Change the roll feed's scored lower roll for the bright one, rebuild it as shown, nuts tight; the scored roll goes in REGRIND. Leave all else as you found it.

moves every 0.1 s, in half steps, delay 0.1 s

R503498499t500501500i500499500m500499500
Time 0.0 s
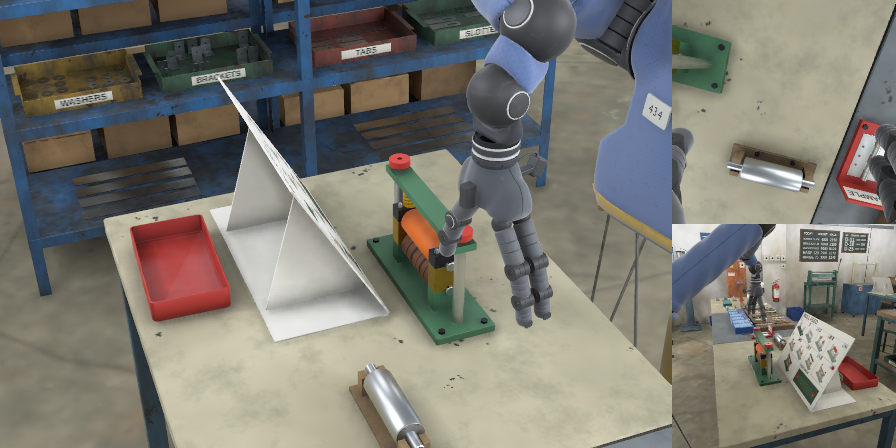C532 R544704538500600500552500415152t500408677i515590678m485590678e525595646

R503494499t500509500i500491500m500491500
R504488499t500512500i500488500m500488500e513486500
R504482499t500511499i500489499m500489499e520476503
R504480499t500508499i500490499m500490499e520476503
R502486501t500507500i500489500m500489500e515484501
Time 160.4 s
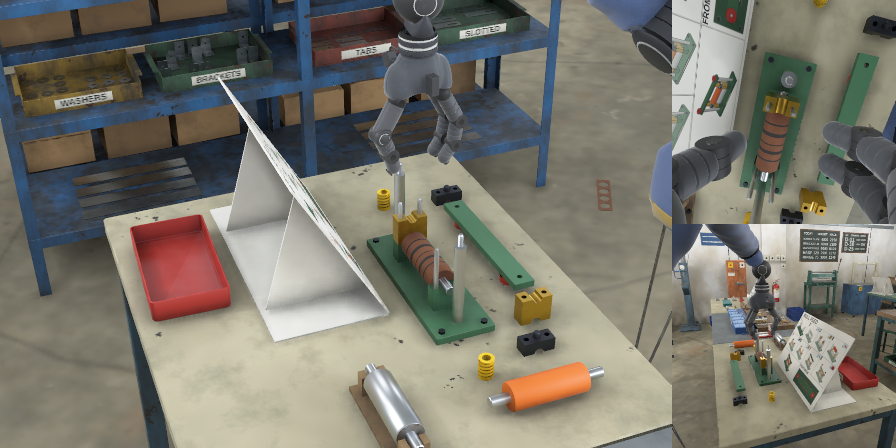C532 R522703624500600499587500549065t500456677i515543678m485542678e543597731

R492534508
R500560500502498500500
R502584498500498500500e468540495
R502596500e466544494
R502588498e467544493
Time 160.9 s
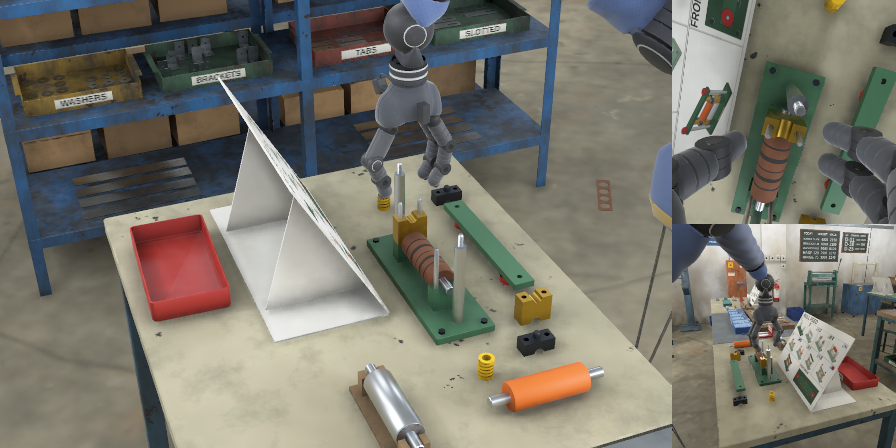C532 R521722625500600501586500551065t500456677i515543678m485542678e536605729

R504572499e473540494
R504548499
R504528499
R502510498
R502502500
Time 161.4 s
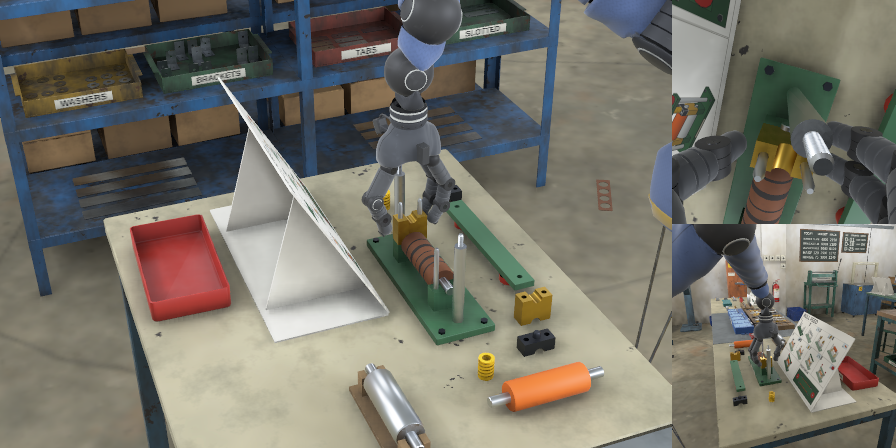C532 R521734625500600501586500551065t500456677i515543678m485542678e532611727

hold
hold
Rt500504500i500496500m500496500
Rt500512500i500488500m500488500
Rt500512500i500488500
Rt500512500i500488500m500489500
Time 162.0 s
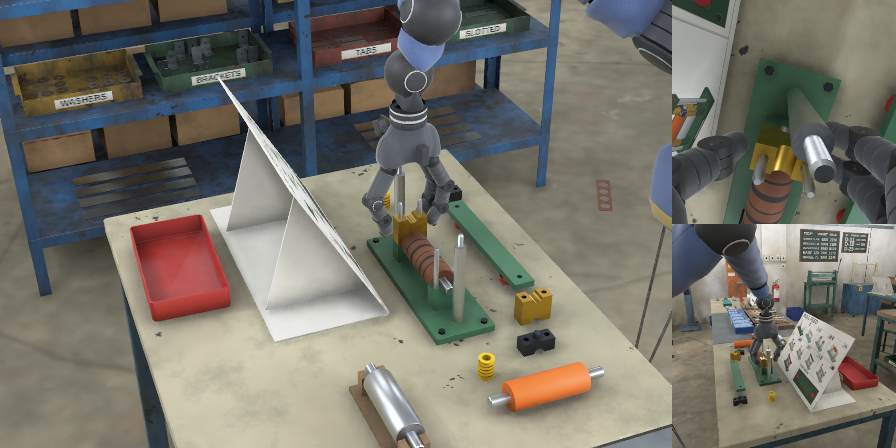C532 R521734625499600500586500551051t500463677i515536678m485536678e532611728

Rt500501500i500488500m500501500
Rt500503499i500500499m500498500
Rt500508498i500499499m500493499
Rt500513496i500498498m500489497
R504496499t500513496i500495498m500489497
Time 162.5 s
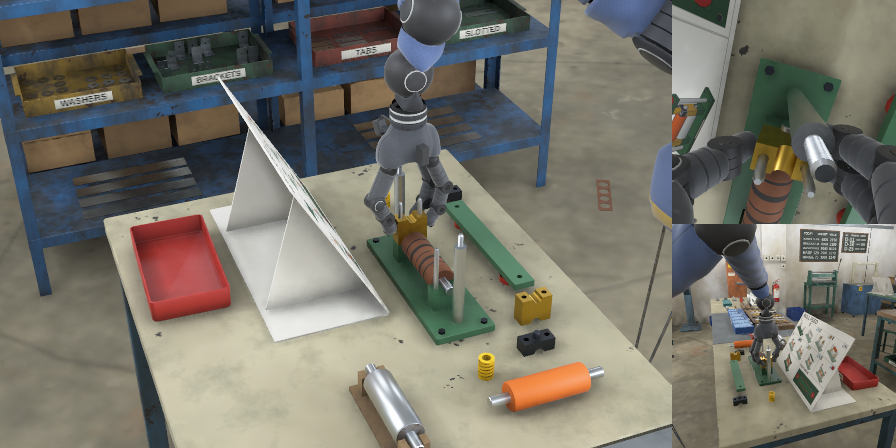C532 R521734625500600500586500551042t500467677i515527677m485535678e532611728

R504484499t500514496i500494499m500487497
R504468499
R504452499i500498500
R504442499
R504436499e520472511
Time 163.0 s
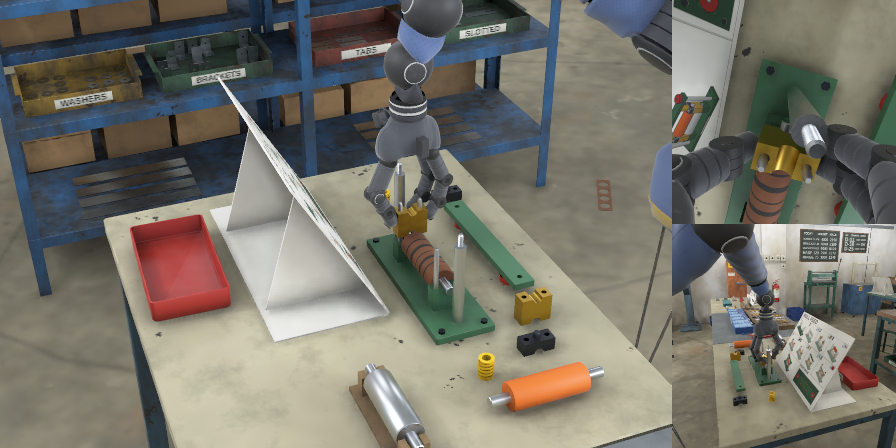C532 R521728625499600500586500551038t500467676i515521676m485535678e534608729

R504436499e523470509
R504436499
R504438499
R502438500
R502436500
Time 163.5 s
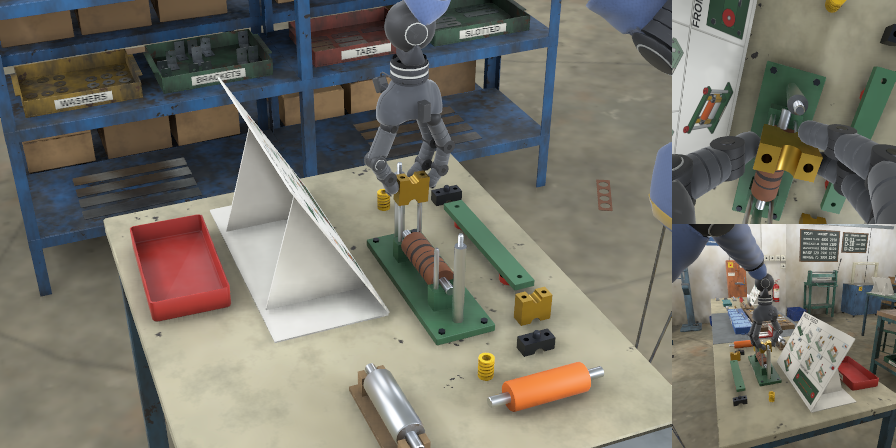C532 R522712625499600500586501551038t500469676i515521676m485536679e540601731

R501444506t500511497m500484496e520480511
R502454519e520484519
R501470543e517502543
R500486566e518518564
R499498580e518528574
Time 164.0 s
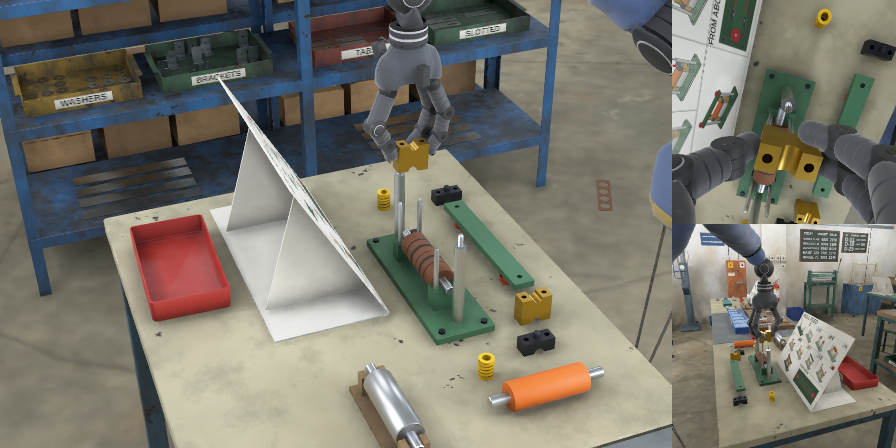C532 R521701634499600500586500551038t500469676i515521676m485536679e546599741

R497502577e517530571
R500516555e507528549
R502532529e496528528
R502556519e486534517
R502578519e480544518
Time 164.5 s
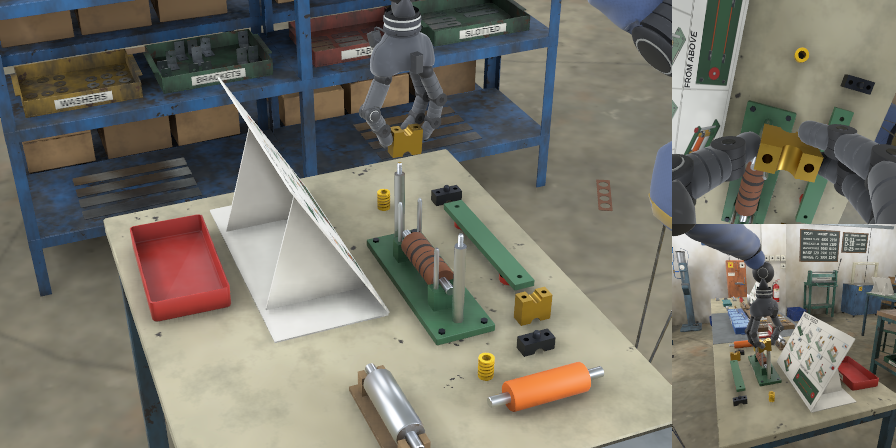C532 R520708647499600500586500551038t500469676i515521676m485536679e547607753

R501590521e475554519
R501594521e475556519
R502596519e476556517
R502590517e478552514
R504576511e481544510
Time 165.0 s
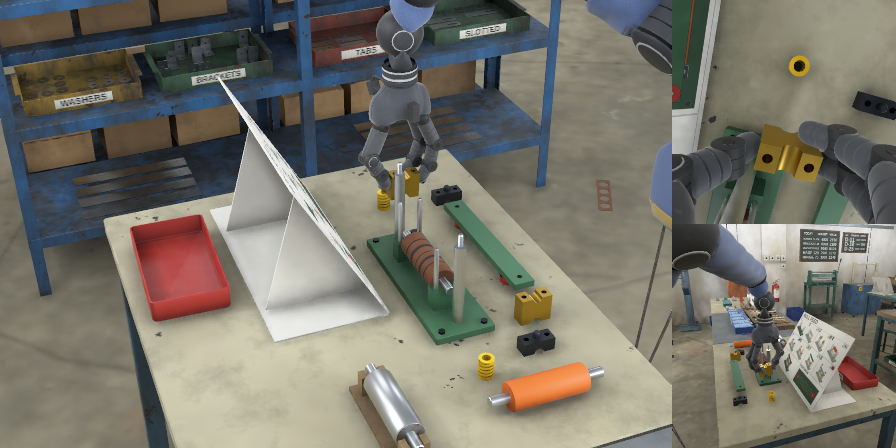C532 R519737654500600501586500551038t500469676i515521676m485536679e540620756

R503556507e484536507
R503534503e490524506
R504516501
R502502498
R502500498
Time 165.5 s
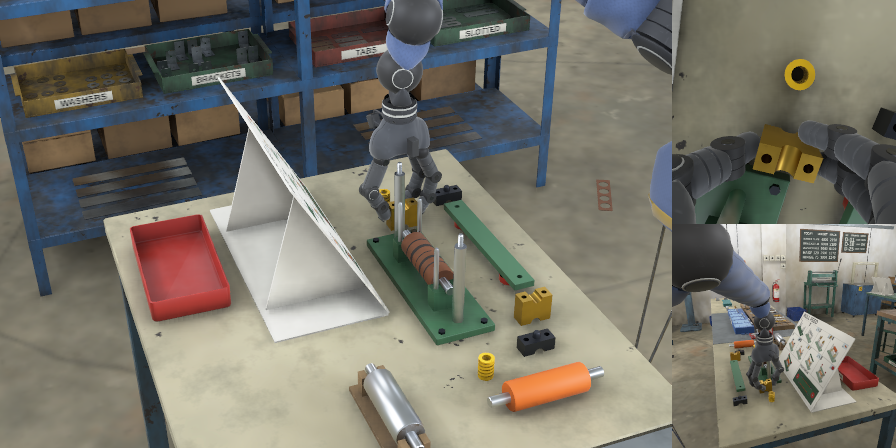C532 R519747655500600501586500551038t500469676i515521676m485536678e537625756

hold
hold
R502502498t500508498m500488498
Rt500503499m500496499
Rt500499500i500501500m500501500
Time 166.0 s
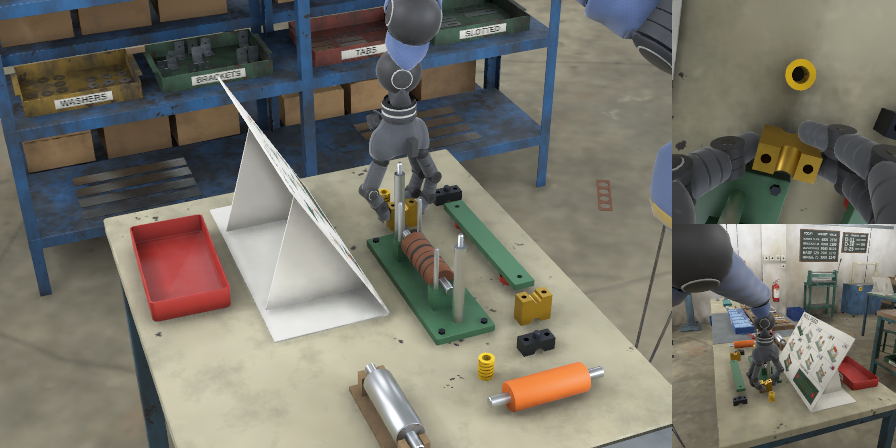C532 R519747655500600501586500551038t500468676i515521676m485536678e537625756

Rt500498500i500502500m500502500
R504498499t500497500i500504500m500503500
Rt500496500i500505500m500504500
Rt500490500i500515501m500508500
Rt500492500i500515502m500504500
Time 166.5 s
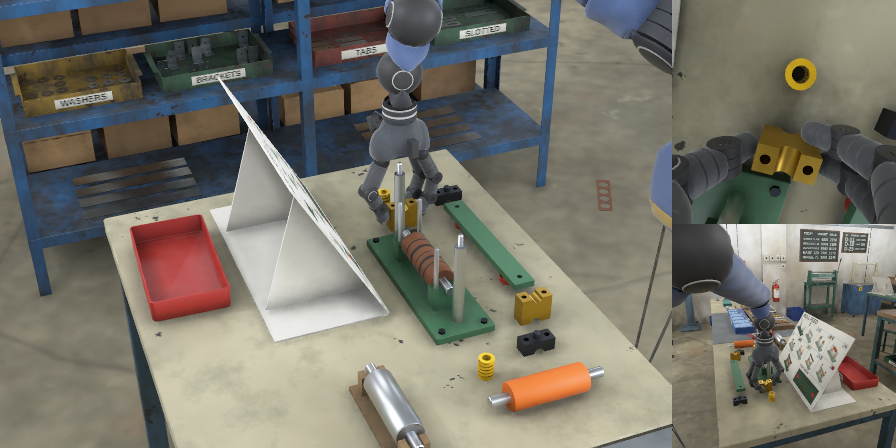C532 R519747655500600500586500551050t500462676i515528676m485542678e537625756

Ri500512502m500501500
Ri500507501m500498500
hold
hold
R502484498t500501500i500499500
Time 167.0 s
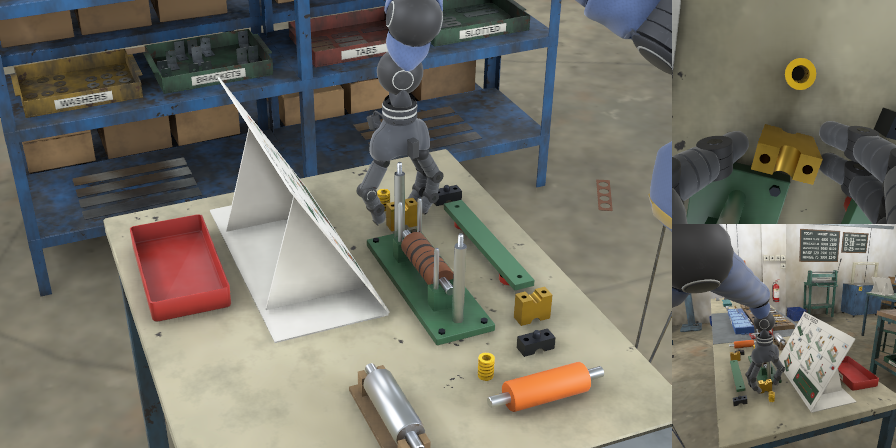C532 R519747655500600500586500551062t500457676i515541678m485542678e537625756

R502468498t500506499i500495499m500496499
R502442500t500502500i500498500m500498500
R502418500t500507499i500495499m500494499e526468512
R504404491500502500500t500498501i500501501m500499501e528458504
R506398483502506500500e522456495
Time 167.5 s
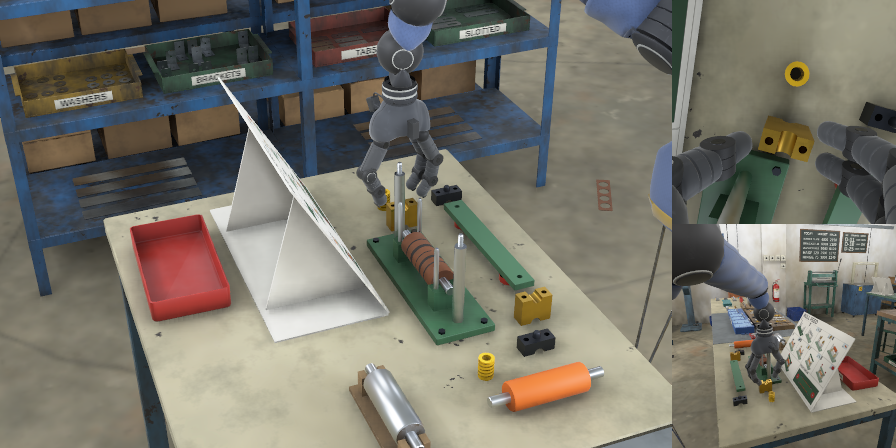C532 R520730654499600500586501551053t500462676i515537677m485538678e543618758

R505396477502508500500t500497501e521454488
R507400471500508500500t500499500i500501500m500501500e520452482
R512408458500506498500e514448466
R513420441502506498500
R516448420502506500500
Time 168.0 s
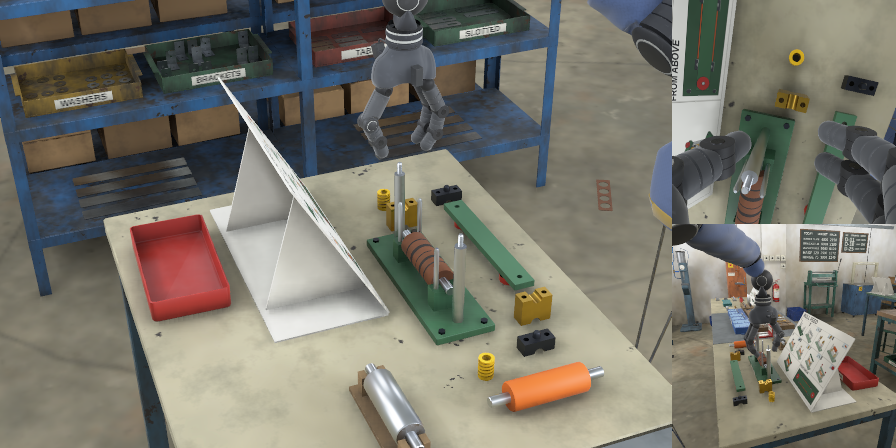C532 R521707646499600500589501545058t500459677i515539678m485539678e547603749

R519476406500508500500
R520506404500508500500e474482416
R517528407498508500500e469492417
R517550414498506500500e462508424
R517566426498506500500e457524429
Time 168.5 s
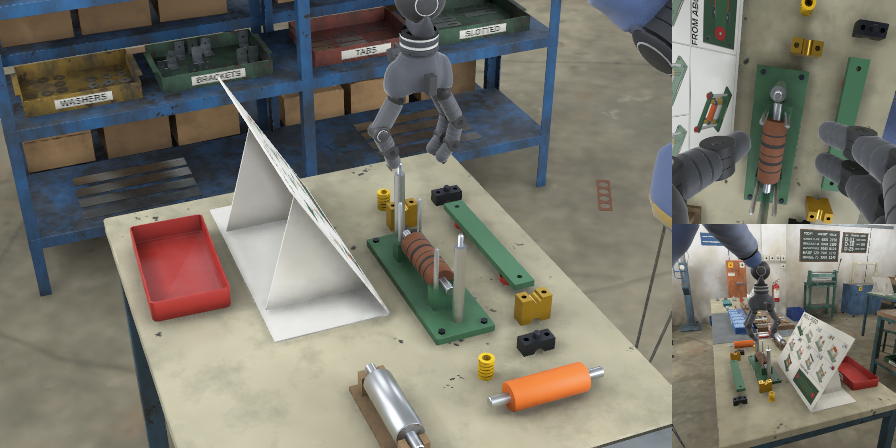C532 R526708619499600501592500538058t500459677i515539678m485540678e540597725

R514580438498508500500e454536438
R512586447498508500500e455542445
R509588461496506501500e458546458
R505586477496504501500e463548473
R504578491e467548482
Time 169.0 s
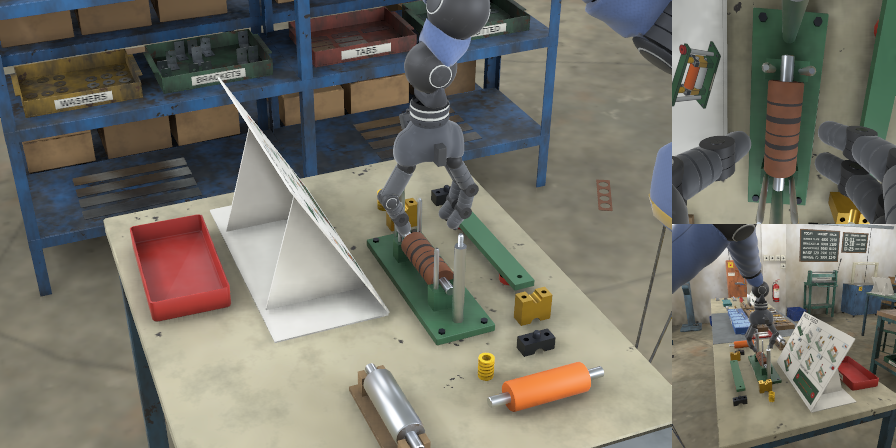C532 R528732606499600501594500533058t500459677i515539678m485540678e530606708

R504570499498502500500e474544490
R503550503e480534498
R502528500
R502510498
hold
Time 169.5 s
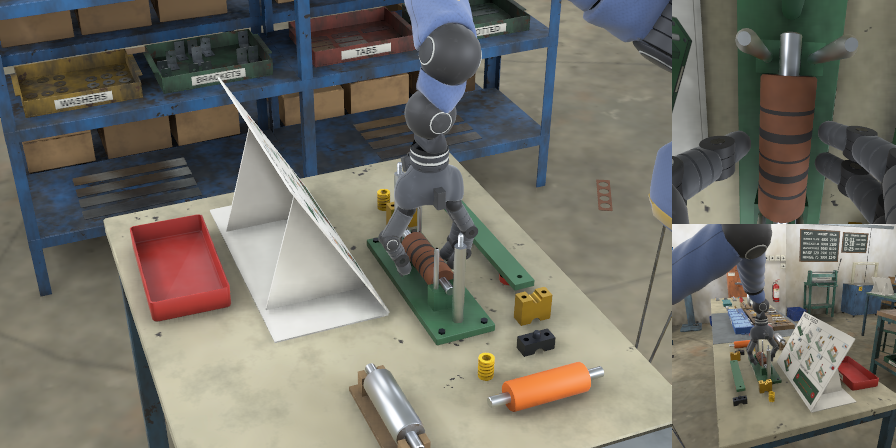C532 R528744606500600500595500532058t500459677i515539678m485540678e525613706

R502498500
hold
hold
hold
Rt500508500i500492500m500491500
Rt500512500i500488500m500488500
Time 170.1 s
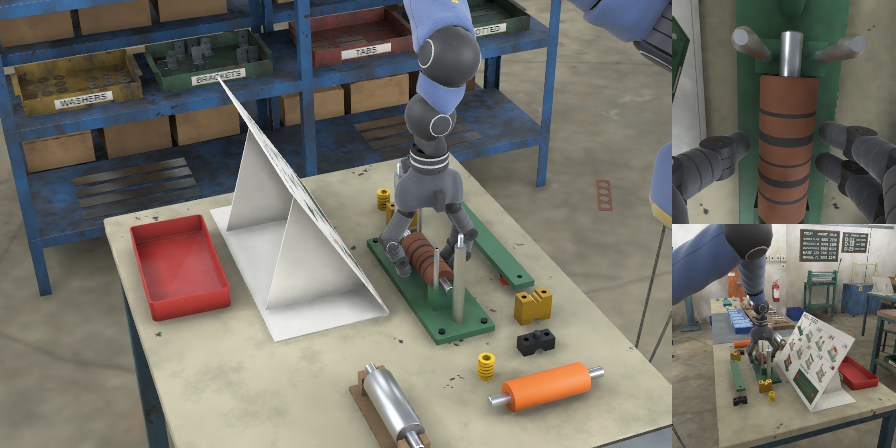C532 R528744606500600500595500532055t500461677i515538678m485538678e525613706

Rt500512500i500488500m500488500
Rt500512500i500488500m500487500
Rt500504499i500497499m500496499
Rt500515494i500488496m500487495
R502498498t500526488i500480492m500479491
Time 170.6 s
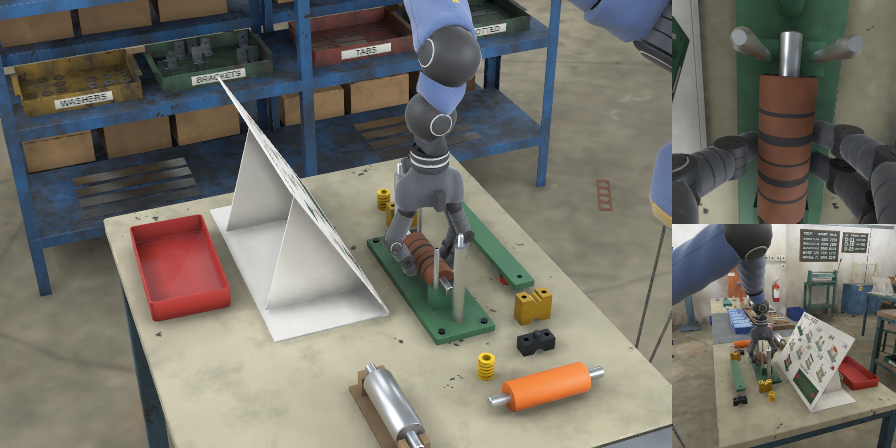C532 R529744606500600500595500532037t500470677i515529679m485530679e525613706

Rt500529487i500477491m500477491
R502488498t500530487i500475491m500474491
R502474498
R504456499
R504438499
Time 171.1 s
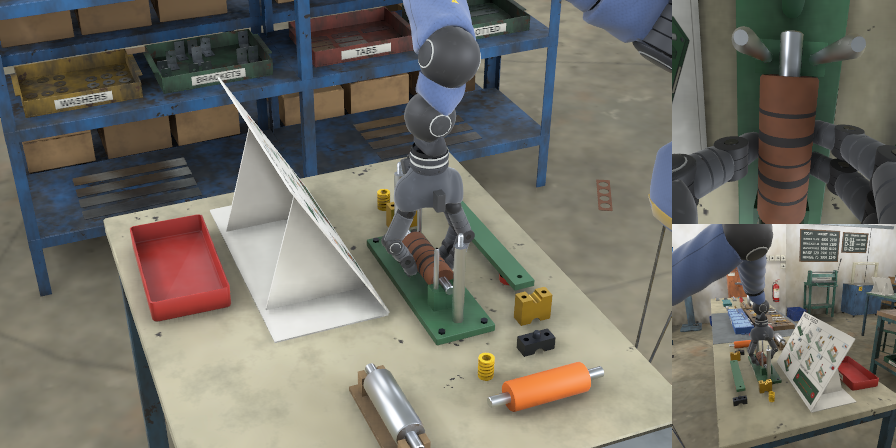C532 R528741606500600500595500532035t500472676i515529678m485529678e526611707

R504422499
R502422498e524466512
R502428498e523468509
R502432498e521474509
R502432498e521474509
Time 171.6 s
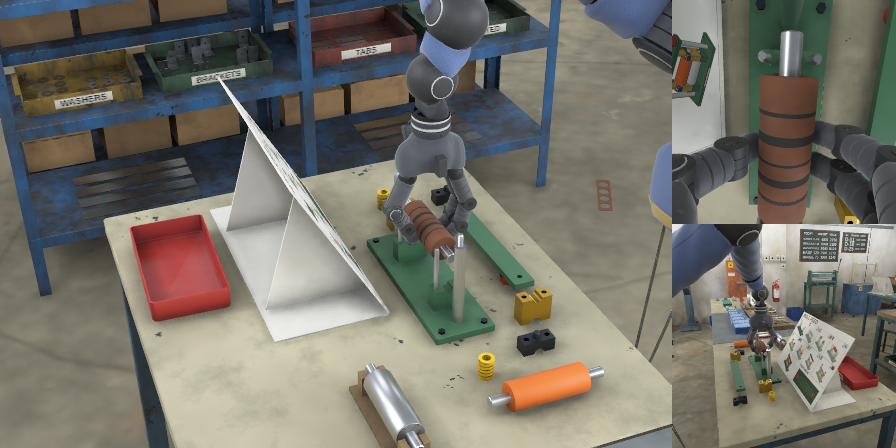C532 R529724606500600500595500532035t500472676i515529678m485529678e532603711

R502430498e521474509
R492424500e523472509
R472414504e526470512
R453408508e526470512
R441408509e525472506
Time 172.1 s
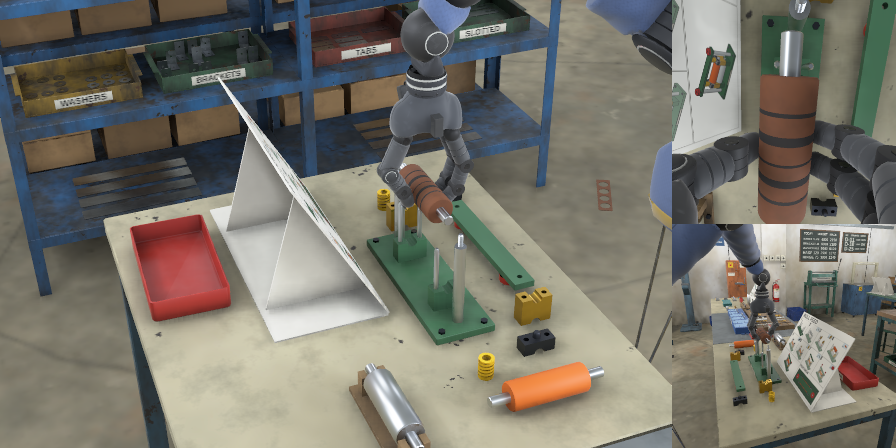C532 R522705607500600500595500532035t500472676i515529678m485529678e539595714

R434410510e525472499
R434410512e526466492
R434410510e543446481
R434410510e545444471
R432420511e527464469
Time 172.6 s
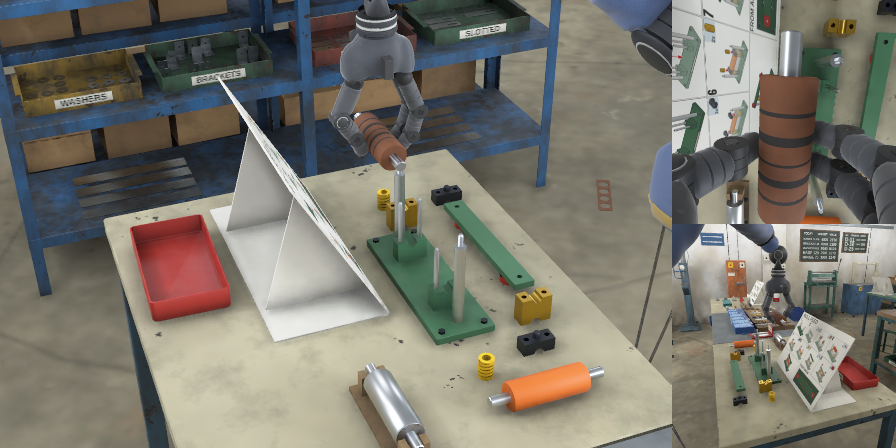C532 R503683610500600500595500532035t500472676i515529678m485529678e548584712

R428440512e511482470
R419462513e498494465
R409478514e489504459
R402488517502502502500e481510455
R400490516e478512450
